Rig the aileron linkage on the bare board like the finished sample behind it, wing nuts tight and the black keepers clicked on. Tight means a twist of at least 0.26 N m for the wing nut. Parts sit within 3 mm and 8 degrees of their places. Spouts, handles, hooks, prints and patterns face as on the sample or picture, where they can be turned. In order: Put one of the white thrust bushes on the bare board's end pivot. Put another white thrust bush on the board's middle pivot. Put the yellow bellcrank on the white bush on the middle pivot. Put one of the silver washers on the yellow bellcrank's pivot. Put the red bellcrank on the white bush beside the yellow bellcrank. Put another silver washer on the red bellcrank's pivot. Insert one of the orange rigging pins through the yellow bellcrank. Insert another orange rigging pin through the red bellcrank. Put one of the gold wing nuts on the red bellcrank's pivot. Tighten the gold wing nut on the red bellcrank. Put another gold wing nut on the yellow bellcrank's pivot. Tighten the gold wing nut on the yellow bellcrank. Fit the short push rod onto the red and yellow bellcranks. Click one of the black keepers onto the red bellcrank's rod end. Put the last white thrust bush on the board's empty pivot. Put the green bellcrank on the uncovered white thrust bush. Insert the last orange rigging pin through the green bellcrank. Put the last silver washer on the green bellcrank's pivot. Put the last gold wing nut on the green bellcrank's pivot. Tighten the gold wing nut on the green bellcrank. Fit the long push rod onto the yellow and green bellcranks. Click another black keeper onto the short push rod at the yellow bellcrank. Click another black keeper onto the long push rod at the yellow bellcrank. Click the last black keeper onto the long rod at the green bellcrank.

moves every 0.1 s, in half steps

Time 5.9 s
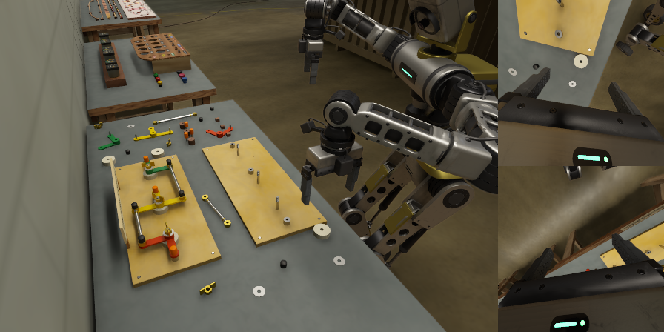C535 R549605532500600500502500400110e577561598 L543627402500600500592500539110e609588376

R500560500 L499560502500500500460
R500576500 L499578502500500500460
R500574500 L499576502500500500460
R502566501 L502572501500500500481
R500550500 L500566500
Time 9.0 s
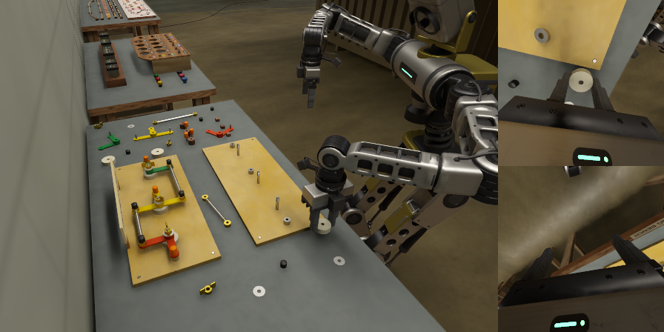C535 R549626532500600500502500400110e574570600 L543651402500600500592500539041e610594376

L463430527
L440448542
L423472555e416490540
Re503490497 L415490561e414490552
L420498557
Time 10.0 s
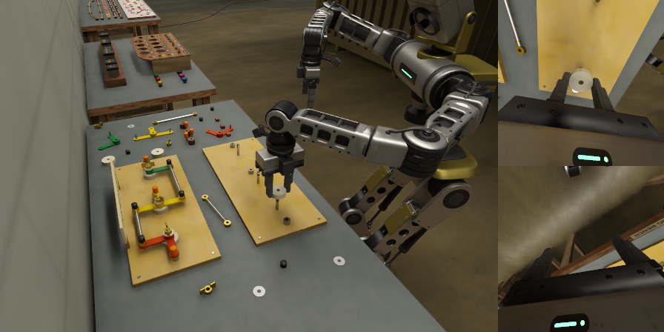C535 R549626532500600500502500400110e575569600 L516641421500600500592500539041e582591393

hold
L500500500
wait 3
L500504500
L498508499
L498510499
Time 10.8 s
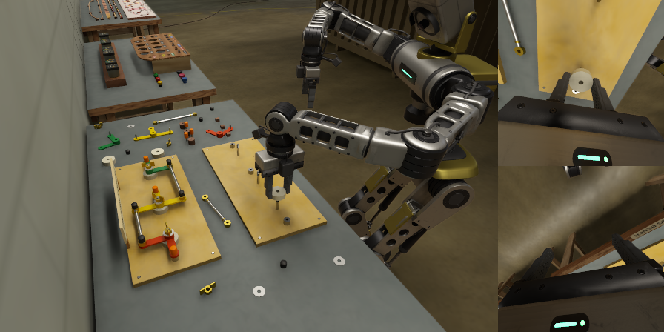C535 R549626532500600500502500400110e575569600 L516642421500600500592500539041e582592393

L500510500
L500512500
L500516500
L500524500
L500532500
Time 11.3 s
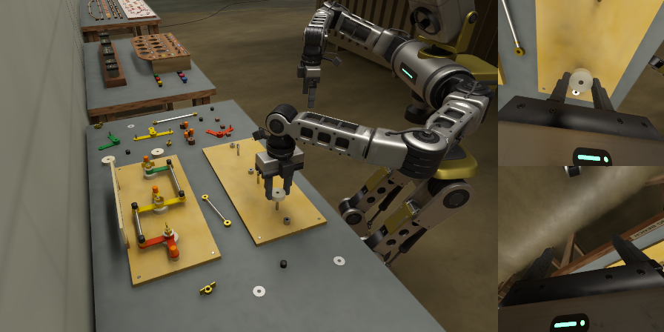C535 R550626532500600500502500400110e575569600 L516643421499600500592501539041e582592393

L500534500
hold
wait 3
L500524500
L500514500
L500500500
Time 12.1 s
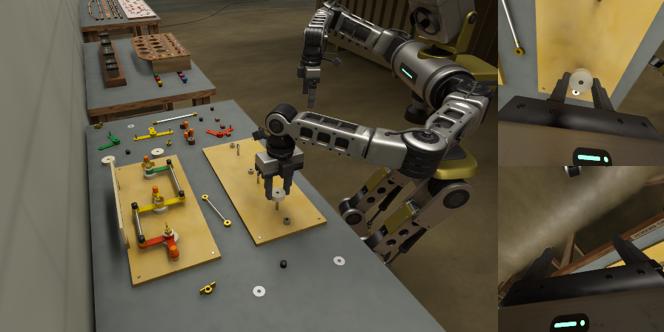C535 R550626532500600500502500400110e575569600 L516643421500600499592500539041e582592393

L500490500
L500486500
hold
hold
hold
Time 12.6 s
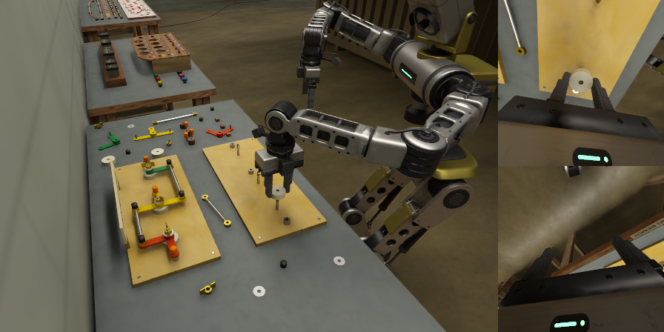C535 R549626532500600500502500400110e575569600 L516641421500600500592500539041e582592393

hold
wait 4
L500504500
L500508500
L500510500
L500510500
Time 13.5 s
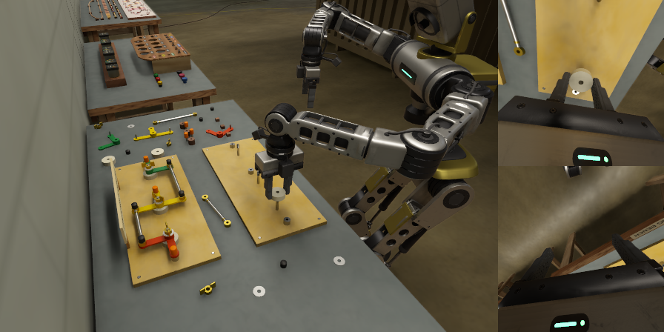C535 R549626532500600500502500400110e575569600 L516643421500600500592500539041e582592393

L500512500
L501516498
L501524498
L503532499
L503534499
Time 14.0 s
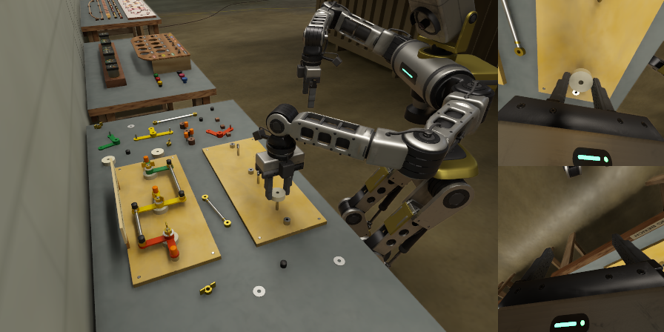C535 R550626532500600500502500400110e575569600 L516643421499600500592501539041e582593393

hold
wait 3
L501524498
L501514498
L503500499
L503490499
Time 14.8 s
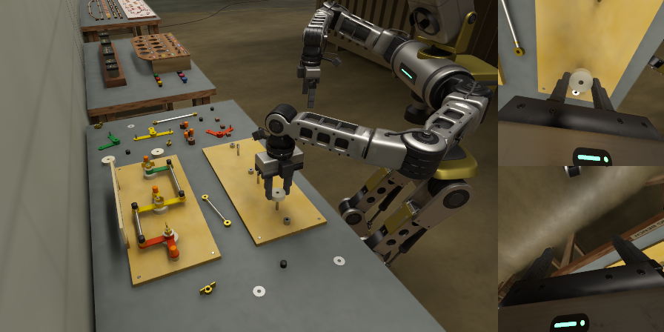C535 R549626532500600500502500400110e575569600 L516643421500600500592500539041e582593393

L500486500
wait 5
L500500500
hold
hold
L500504500
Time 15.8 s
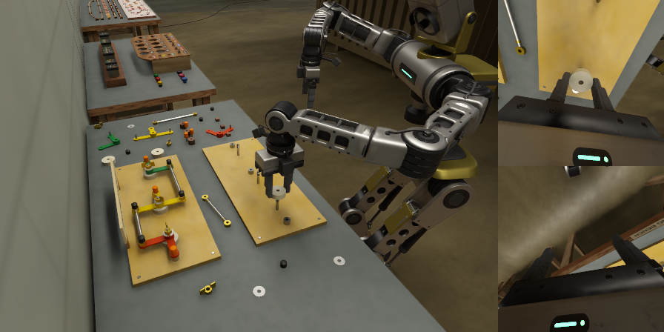C535 R549626532500600500502500400110e575569600 L516641421500600500592500539041e582592393

L502508501
L502510501
L500510500
L499512502
L499516502
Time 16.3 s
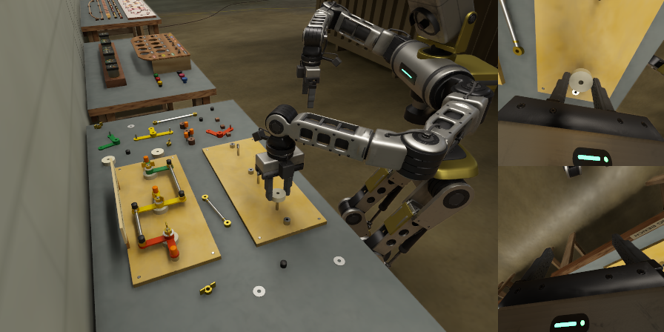C535 R549626532500600500502500400110e575569600 L516644421500600499592500539041e582593393

L499522502
L499520502
L499512502
hold
hold
L501506503
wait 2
L501504498
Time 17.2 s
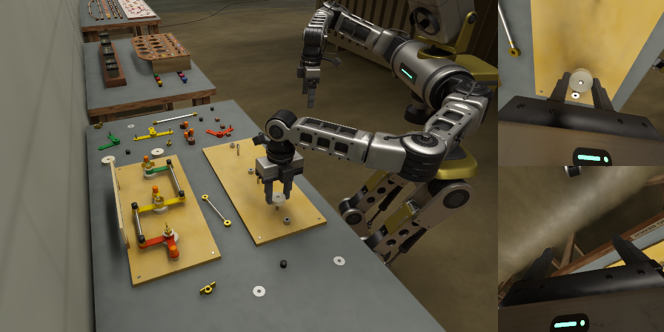C535 R549626532500600500502500400110e575569600 L516647421500600499592500539041e582594393

L499504496
hold
hold
L500500500
L499502502
hold
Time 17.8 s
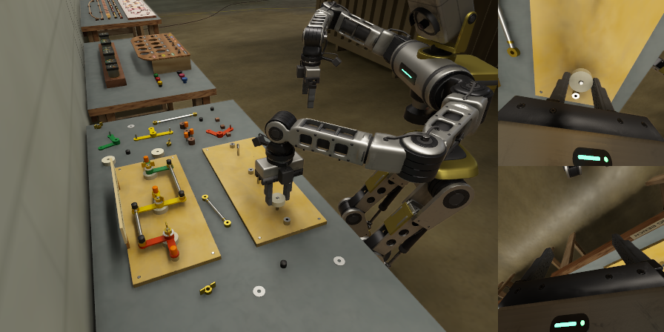C535 R549626532500600500502500400110e575569600 L516648421500600500592500539041e582594393

hold
hold
L502510501
L500522500
L500532500
L499532502
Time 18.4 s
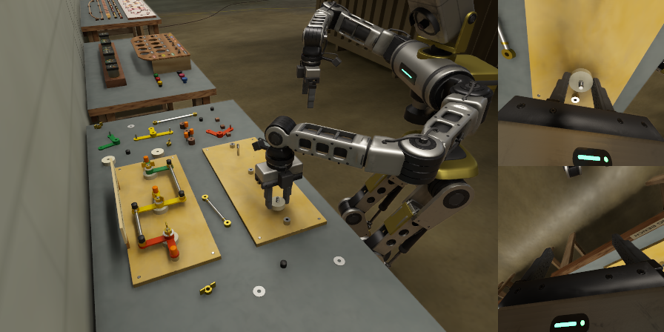C535 R549626532500600500502500400110e575569600 L516652421500600500592500539041e582596393

L500520500
L500508500500500500514
hold
hold
hold
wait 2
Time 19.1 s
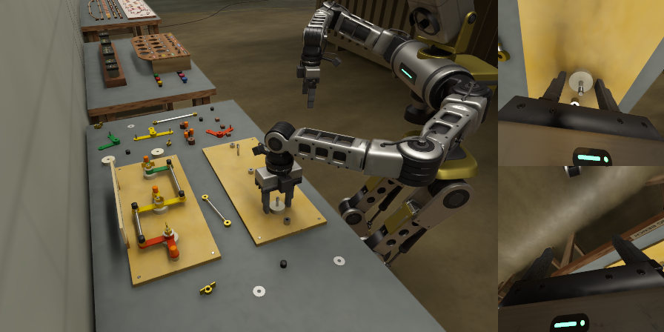C535 R549626532500600500502500400110e575569600 L516654421500600500592500539055e582597393

R496500505500504500500 L500486500
R494500511500510500500 L500470500
R491500520500520500500 L500444500
R486500527500530500500 L500426500
R482500534500536500500 L502428507500496500500
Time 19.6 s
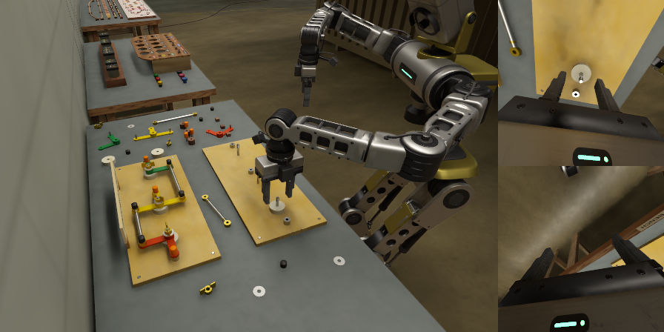C535 R547626536500600500488500401110e576570602 L516644421500600500592500539055e582593393

R480500538500538500500 L505444515500490500500
R482500538500538500500 L508468526500480500500
R483500536500538500500 L513488536500470500500
R480500538500538500500 L514498543500464500500
R480500538500538500500 L516500546500462500500
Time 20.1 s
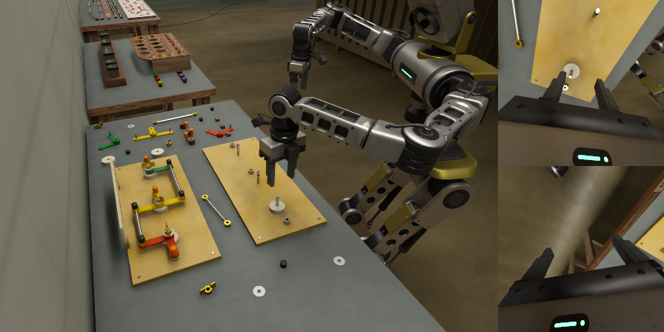C535 R542626546500600500454500411110e580571607 L519636428500600500582500558055e581590394

R481500536502538501500 L515500548500464500500e493494508
R481500536502538501500 L514500545500464500500
R480500538500538500500 L511500536502470501500
R482502538500538500500 L510502527502478501500
R483500536500538500500 L505500515500488500500
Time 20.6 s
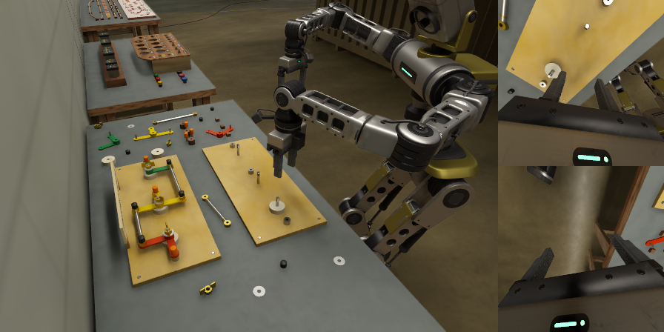C535 R537626556500600500426500433110e584572611 L522636439500600500562500579055e579590396

R481500536500538500500
R480500538500538500500 L500500500
R480500538500538500500
R482500538500538500500
R482500538500538500500e511498506
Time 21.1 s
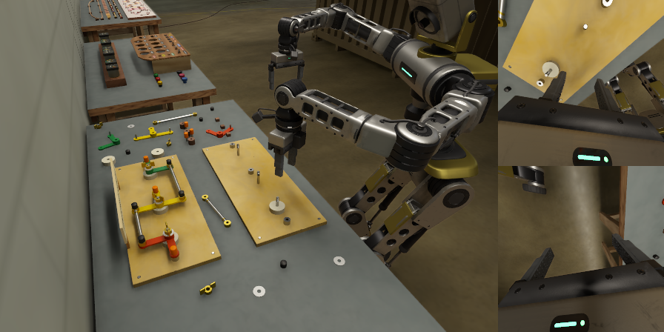C535 R532626566500600500407500463110e586573614 L522636440500600500560501580055e579590396

R481500536502538501500e508496503
R479498535502538501500e504498501
R481500536500538500500
R482500538500538500500
R482500538500538500500
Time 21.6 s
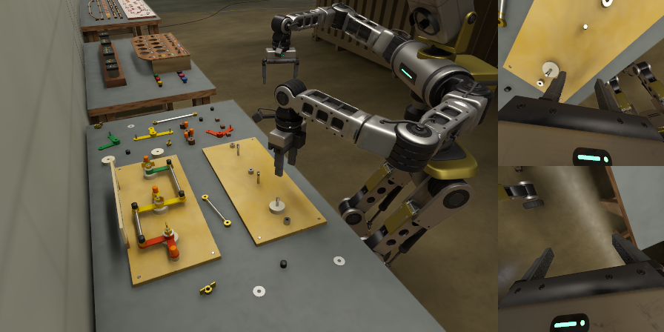C535 R527626576500600500400500498110e588573615 L522636440500600500560501580055e579590396

R480500538500538500500
R480500538500538500500
R481500536502538501500
R481500536502538501500
R481500536500538500500
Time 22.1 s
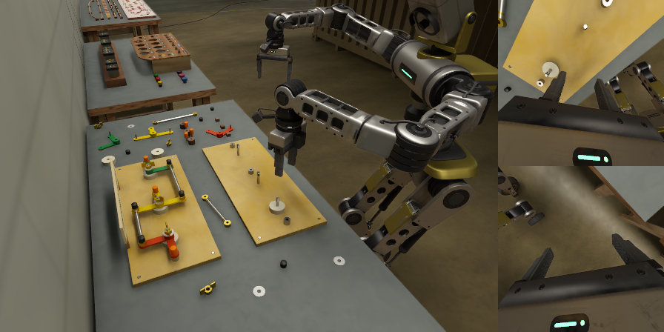C535 R523626585500600500405500530110e588574615 L522636440500600500560500580055e579590396

R482500538500536500500
R482500538500536500500
R481500536500536500500
R483500530500534500500e496494494
R488500523502526501500
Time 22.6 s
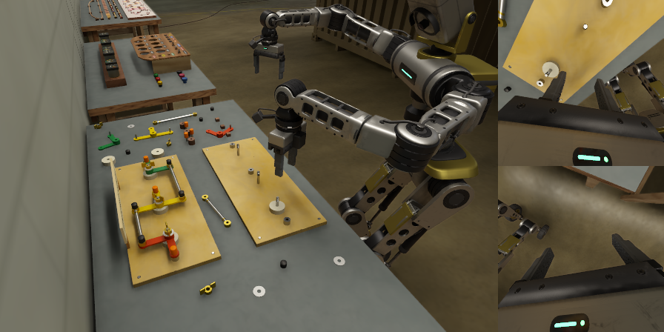C535 R517626595501600499422501563110e587574614 L522636440500600500560500580055e579590396

R492500516501516503500
hold
R499500502500502500500
hold
hold
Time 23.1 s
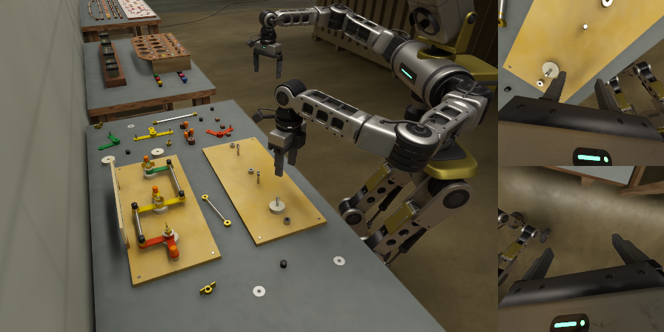C535 R516626597500600500427500569110e587574614 L522636440500600500560500580055e579590396

R500500500 B500500501
B500500511
B500500529
R499500497 B500500546
L499500496 B500500553
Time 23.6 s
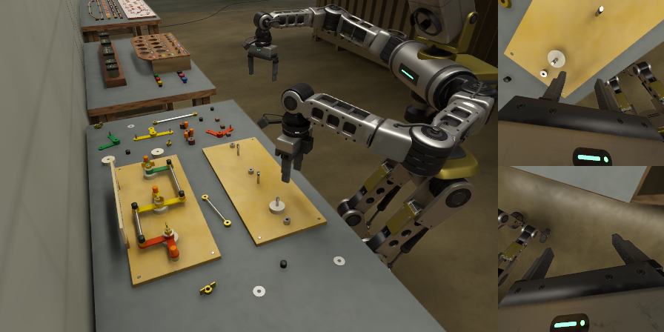C535 R509626587500600500422500563110e578574609 L527636430500600499554501584055e587590391

R499500497 L501500498 B500500550
B500500537
B500500518
R501500504 L499500502 B505500507
L499500504 B516500509
